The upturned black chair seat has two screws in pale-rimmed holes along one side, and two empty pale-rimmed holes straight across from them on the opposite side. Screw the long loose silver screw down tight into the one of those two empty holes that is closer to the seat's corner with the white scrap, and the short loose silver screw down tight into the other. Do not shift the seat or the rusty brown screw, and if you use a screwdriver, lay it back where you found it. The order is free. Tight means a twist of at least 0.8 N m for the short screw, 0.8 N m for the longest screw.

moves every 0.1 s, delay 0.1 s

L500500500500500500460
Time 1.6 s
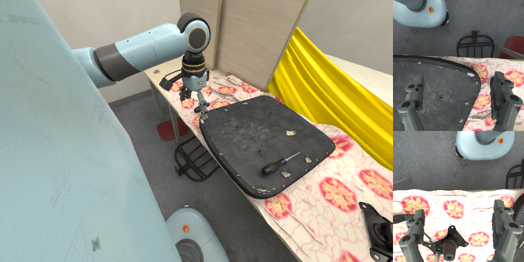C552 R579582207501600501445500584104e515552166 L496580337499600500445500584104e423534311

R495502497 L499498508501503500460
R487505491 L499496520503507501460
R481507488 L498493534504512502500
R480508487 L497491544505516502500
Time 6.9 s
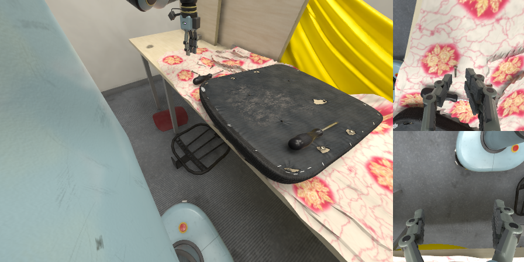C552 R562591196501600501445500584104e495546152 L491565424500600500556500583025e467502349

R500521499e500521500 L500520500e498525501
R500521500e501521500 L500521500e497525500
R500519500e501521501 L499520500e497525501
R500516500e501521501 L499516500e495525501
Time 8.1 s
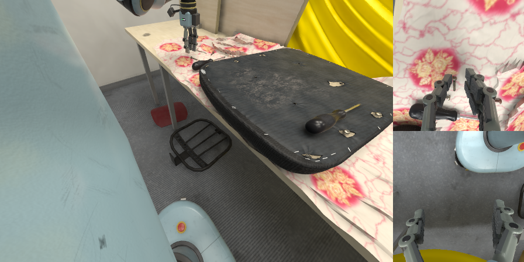C552 R561588196501600501445500584104e495544152 L491562424500600500556500583025e464502349

L501512494
L501511494
L501511495500499499500
L501509496
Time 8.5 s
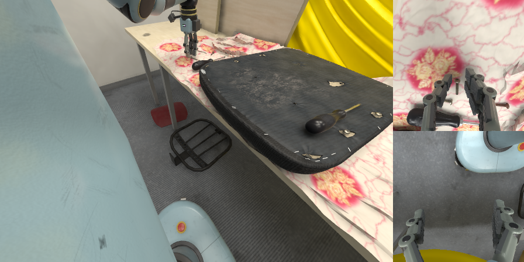C552 R561588196501600501445500584104e495544152 L491567422500600500556500583025e463506347

L500506497
L500502498
hold
hold
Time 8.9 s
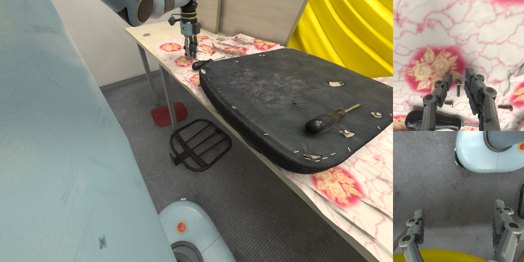C552 R561588196501600501445500584104e495544152 L491568421500600500555500583024e462507347

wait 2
L500503500
L500504500
L500500500
hold
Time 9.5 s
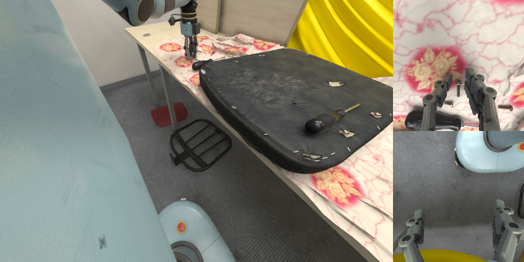C552 R561588196501600501445500584104e495544152 L491568421500600500555500583024e462506347

hold
hold
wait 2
L498500501
L497500502500500501500
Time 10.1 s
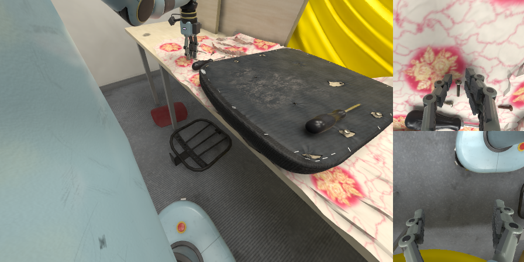C552 R561588196501600501445500584104e495544152 L491568421500600500555500583024e462506347

hold
hold
L499500500
L499500500500500500490
L499500500500500500490
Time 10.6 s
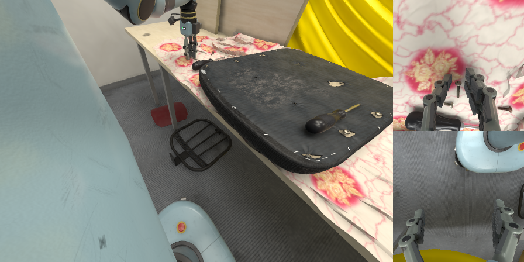C552 R561588196501600501445500584104e495544152 L491568421500600500555500583025e463506347

L500500500500500500490
L500499500501500500495
hold
L500500499500500500500
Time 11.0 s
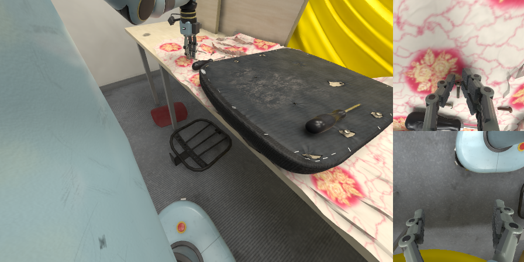C552 R561588196501600501445500584104e494544152 L491568421500600500555500583013e462506347

L500500499
hold
hold
hold
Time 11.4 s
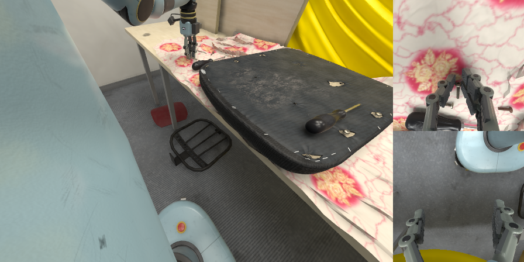C552 R561588196501600501445500584104e495544152 L491568421500600500555500583012e462506347

L500487500
L501473501
L503464501499492496500
L507463501498482491500
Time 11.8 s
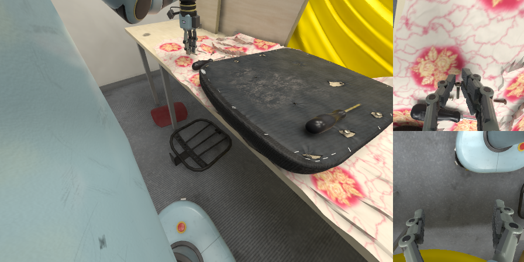C552 R561588196501600501445500584104e494544152 L491559422502600500552499586011e460504348

L510469499495472487496
L512477496491466486508
L513484493487463486500
L513486492485462486500
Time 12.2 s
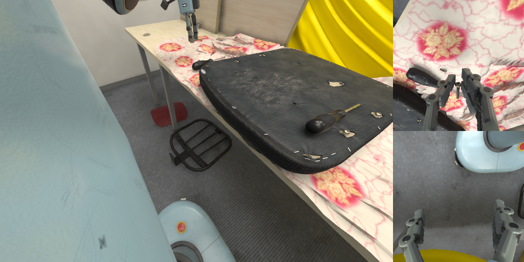C552 R561588196501600501445500584104e495544152 L496549420522597494508504600011e454501350

L513488491482463487500
L513489490479464489500
L513491489477465490500
L512491489475466491500
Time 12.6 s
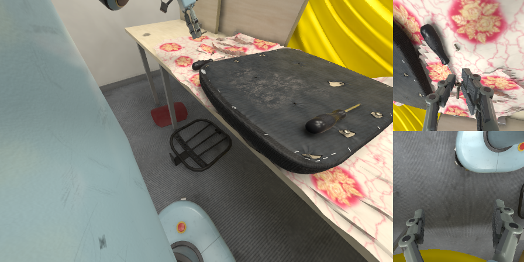C552 R561588196501600501445500584104e494544152 L502544416543589484459535585011e451500350

L512491489473468492500
L513492489471469493500
L514493489470470494500
L514493489469472495500
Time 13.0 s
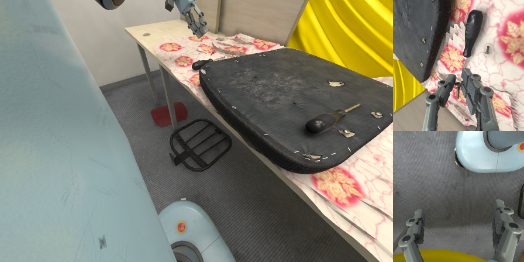C552 R561588196501600501445500584104e494544152 L507541411561575474435566537011e449500350

L513493488467474495500
L514493488466475496500
L515493487464477497500
L515493487463479497500
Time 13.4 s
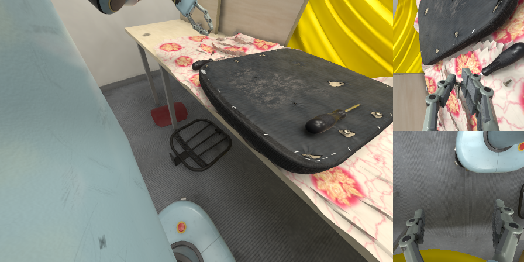C552 R561588196501600501445500584104e495544152 L513538407574559468434574484011e448501349

L516494486462481498500
L517495485461483498500
L518494483460486498500
L520495480460489499500
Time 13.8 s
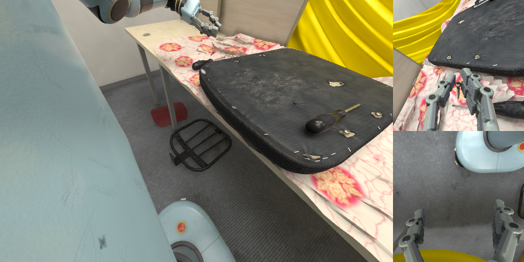C552 R561588196501600501445500584104e495544152 L521535400586533461449545426011e448507346

L523495475461492499500
L526497470463495498500
L525505466475499498500
L523513465488502498500
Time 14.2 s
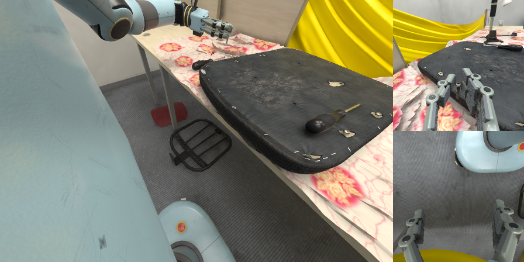C552 R561588196501600501445500584104e495544152 L531535388589512457456504410011e448515341

L515516472
L508516482
L503510492
hold
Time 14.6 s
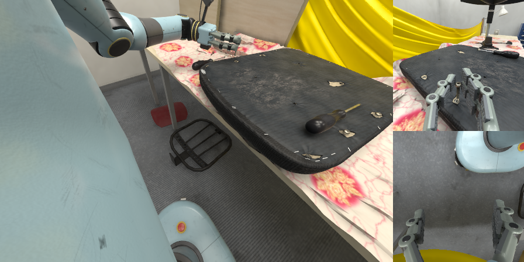C552 R561588196501600501445500584104e495544152 L536541379589509455455501411011e447521337

hold
L499499500
L499500500
L500502500
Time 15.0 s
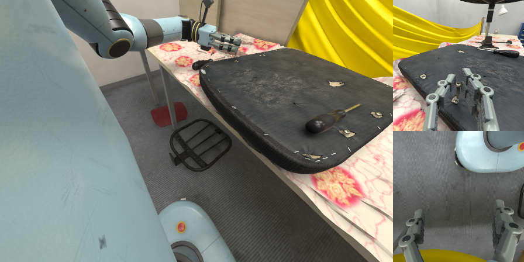C552 R561588196501600501445500584104e495544152 L536541379589509455454501411011e447521337

L502503501
L502504502
L501504502
hold
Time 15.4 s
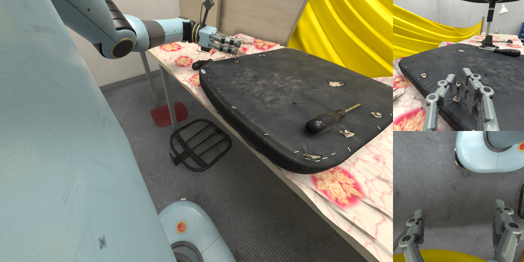C552 R561588196501600501445500584104e494544152 L536543380589509455454501411011e449521337

L501501500
hold
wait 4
L500500499
hold
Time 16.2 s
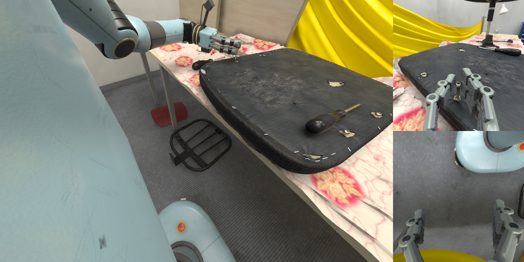C552 R561588196501600501445500584104e495544152 L537543380589509455454501411011e450521337

L501501500
L501501500
hold
L500500499
